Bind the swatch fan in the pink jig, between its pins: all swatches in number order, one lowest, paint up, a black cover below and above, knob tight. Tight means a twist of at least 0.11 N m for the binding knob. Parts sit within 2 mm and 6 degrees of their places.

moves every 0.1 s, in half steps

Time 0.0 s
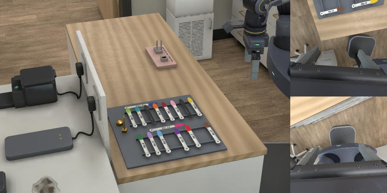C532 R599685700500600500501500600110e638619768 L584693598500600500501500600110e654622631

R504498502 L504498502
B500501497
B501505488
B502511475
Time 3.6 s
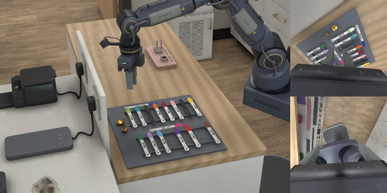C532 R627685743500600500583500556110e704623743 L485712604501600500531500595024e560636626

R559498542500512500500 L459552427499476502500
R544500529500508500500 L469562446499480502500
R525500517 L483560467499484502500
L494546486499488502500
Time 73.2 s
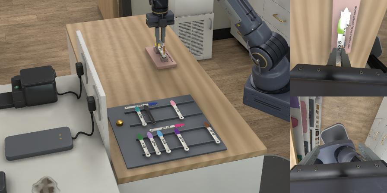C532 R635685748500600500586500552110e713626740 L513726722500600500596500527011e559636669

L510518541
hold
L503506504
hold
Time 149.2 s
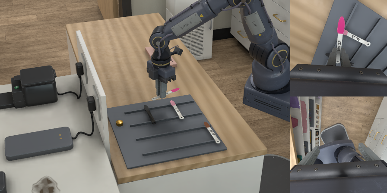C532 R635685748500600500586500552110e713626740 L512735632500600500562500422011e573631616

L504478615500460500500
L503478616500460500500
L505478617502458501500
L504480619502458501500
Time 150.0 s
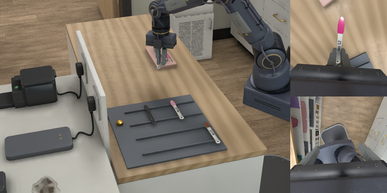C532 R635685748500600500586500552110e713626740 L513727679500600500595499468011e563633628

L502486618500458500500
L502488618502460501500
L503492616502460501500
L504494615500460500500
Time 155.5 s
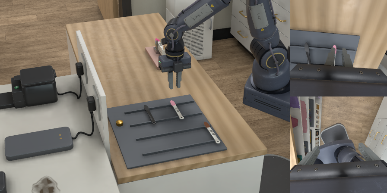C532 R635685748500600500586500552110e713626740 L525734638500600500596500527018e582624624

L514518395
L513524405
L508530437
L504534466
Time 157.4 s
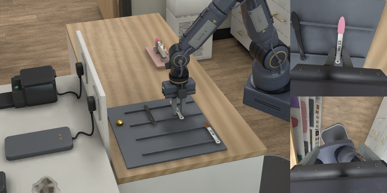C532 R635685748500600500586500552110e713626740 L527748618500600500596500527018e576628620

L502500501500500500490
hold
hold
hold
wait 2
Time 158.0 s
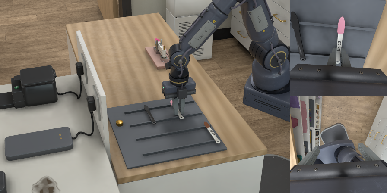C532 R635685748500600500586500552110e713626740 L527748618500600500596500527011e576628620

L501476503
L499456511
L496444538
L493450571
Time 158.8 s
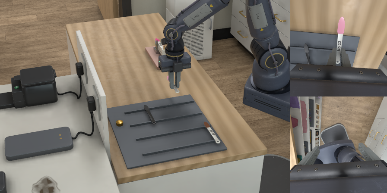C532 R635685748500600500586500552110e713626740 L524734642500600500596500527011e581624624

L488480606e471512503
L487478608
L487478608
L488480606
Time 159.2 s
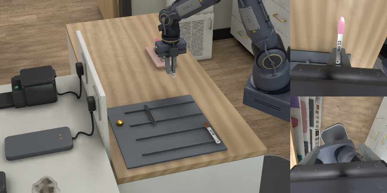C532 R635685748500600500586500552110e713626740 L521730667500600500596500527011e574627626

L490482607
L489482609
L488484611
L487486608
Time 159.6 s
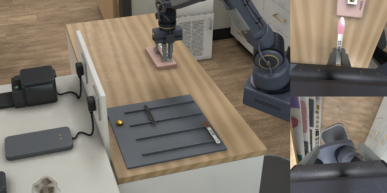C532 R635685748500600500586500552110e713626740 L519727686500600500596500527011e563631633

L487490608
L488492611
L490496607
L489498609
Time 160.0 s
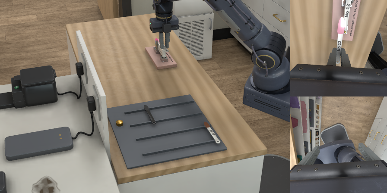C532 R635685748500600500586500552110e713626740 L516725712500600500596500527011e554637646

L488500606
L489500596
L493508571
L495518540
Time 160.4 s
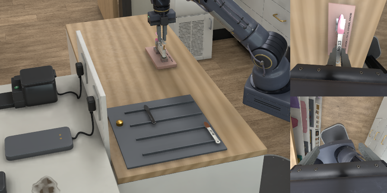C532 R635685749500600500586500552110e713626740 L514727729500600500596500527011e548645661

L497514514
L501504503
hold
hold
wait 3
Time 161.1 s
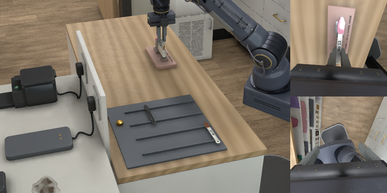C532 R635685748500600500586500552110e713626740 L514728730500600500596500527011e547646663

L502500496
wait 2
L501498498
hold
L501500498
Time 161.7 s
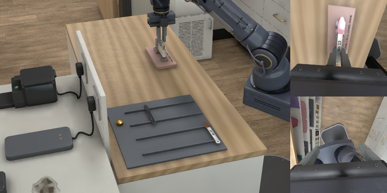C532 R635685748500600500586500552110e713626740 L514728730500600500596500527011e547646663

L500504500500498500500
L500508500
L502510501
L503516499
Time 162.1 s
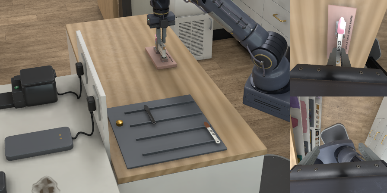C532 R635685748500600500586500552110e713626740 L514730730500600500596500528011e547647663

L503524499
L503522499500500500510
L503514499500500500506
L501502498
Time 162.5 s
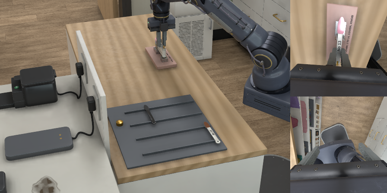C532 R635685748500600500586500552110e713626740 L514734730500600500596500528011e546648664

hold
hold
hold
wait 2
L502474496e500496491
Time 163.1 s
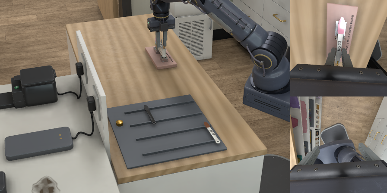C532 R635685748500600500586500552110e713626740 L514734730500600500596500528018e546648664

L504452488
L513448457
L523462424
L530478398
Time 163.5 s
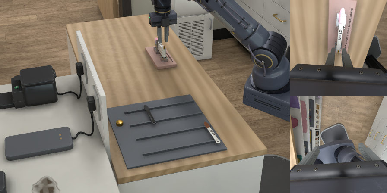C532 R635685748500600499586500552110e713626740 L516725723500600500596500528018e550642656

L533494389
L534504385
L533508387
L533510387
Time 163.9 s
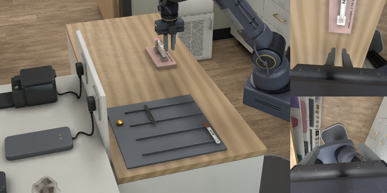C532 R635685748500600499586500552110e713626740 L522725700500600500596500528018e560633640

L533510389
L533508387
L533508387
L534510385500502500500
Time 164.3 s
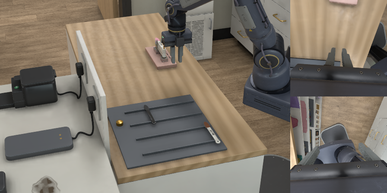C532 R635685748500600499586500552110e713626740 L528727680500600500596500528018e574626629

L534510389
L534508389
L532508390
L533510387
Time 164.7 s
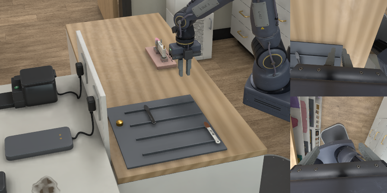C532 R635685748500600500586500552110e713626740 L534729657500600500596500527018e589622625

L533510387
L532508390
L533510387
L533510387
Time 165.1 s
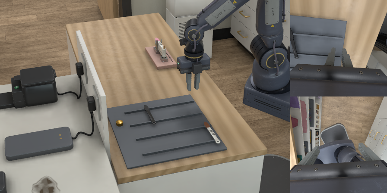C532 R635685748500600500586500552110e713626740 L541732631500600500596500527018e598619627

L533510389
L531510388
L532510390
L533510387
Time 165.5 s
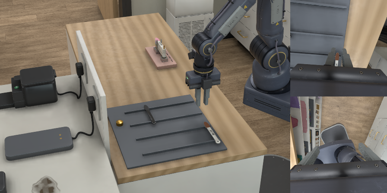C532 R635685748500600500586500552110e713626740 L548734608500600500596500527018e598619627

L533510389
L530514394
L528518402500502500500
L519528433
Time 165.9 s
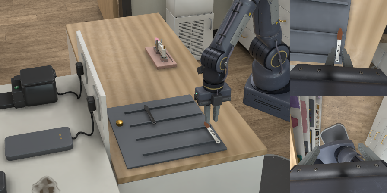C532 R635685748500600500586500552110e713626740 L554737586500600501596500527018e590621625

L512536463
L503526490
hold
hold
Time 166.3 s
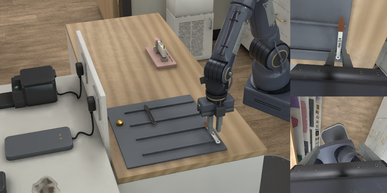C532 R635685748500600500586500552110e713626740 L555742581500600501596500527018e584624622

L502498501
L502500501
L502510501
L502522501
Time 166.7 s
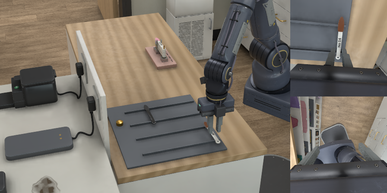C532 R635685748500600500586500552110e713626740 L555743581500600500596500527018e584624622

L502526501
L502522501
L502512501
hold
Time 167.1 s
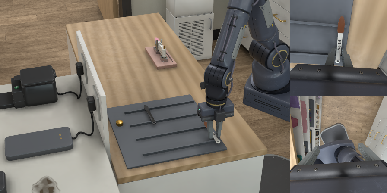C532 R635685748500600500586500552110e713626740 L555748581500600500596500527018e581626620

hold
L502500501500500500491
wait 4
L500498500500500500497
hold
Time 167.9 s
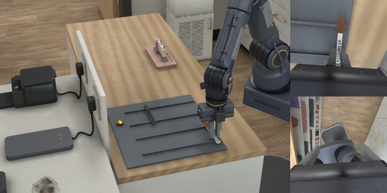C532 R635685748500600500586500552110e713626740 L555748581500600500596500527011e581626620

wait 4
L501500503
hold
L501498503
hold
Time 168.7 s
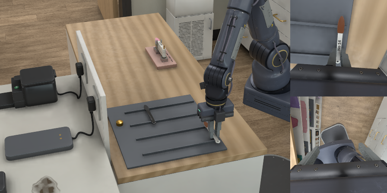C532 R635685748500600500586500552110e713626740 L555748582500600500596500527011e581626620

hold
L501476503
L498456513
L490446542
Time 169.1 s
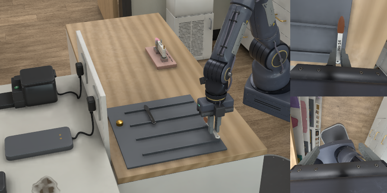C532 R635685748500600500586500552110e713626740 L555742583500600500596500527011e584624622

L481456576
L472468598
L469480608
L471484609
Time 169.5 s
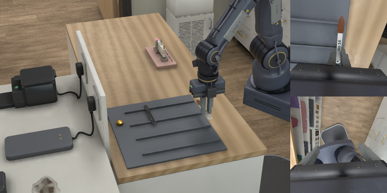C532 R635685748500600500586500552110e713626740 L549736603500600500596500526011e595620626

L470486611
L469486612
L468486610
L470486611
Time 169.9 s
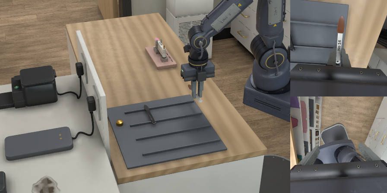C532 R635685748500600500586500552110e713626740 L543733626500600500596500526011e598619626

L470486611
L470486611500498500500
L469486608
L468486610
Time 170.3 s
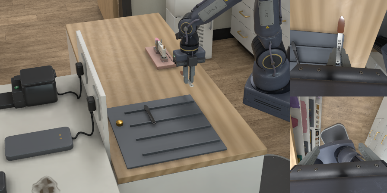C532 R635685748500600500586500552110e713626740 L537731648500600499596500527011e592621625

L467484611
L470484611e436520506
L469486608
L470488606
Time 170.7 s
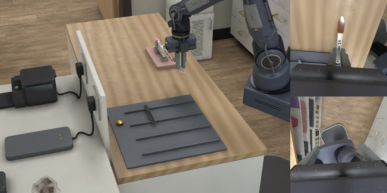C532 R635685748500600500586500552110e713626740 L530728671500600500596500527011e580624627

L470486611
L470488611
L469490608
L468494610
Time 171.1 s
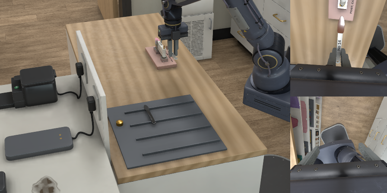C532 R635685748500600500586500552110e713626740 L525726691501600500596500527011e565630635

L470494611
L470496611
L470498611
L470500606
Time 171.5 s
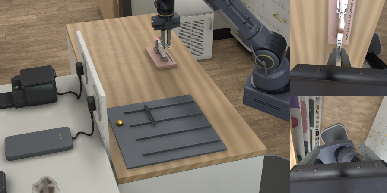C532 R635685748500600500586500552110e713626740 L518725717501600500596499527011e553638650

L473500596
L481508571
L489518544
L494514515
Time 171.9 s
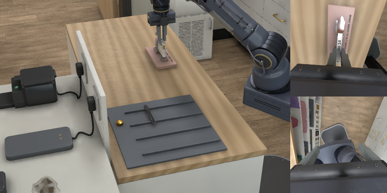C532 R635685748500600500586500552110e713626740 L514728730501600500596499527011e548645663

L498506504
hold
hold
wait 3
L502496496
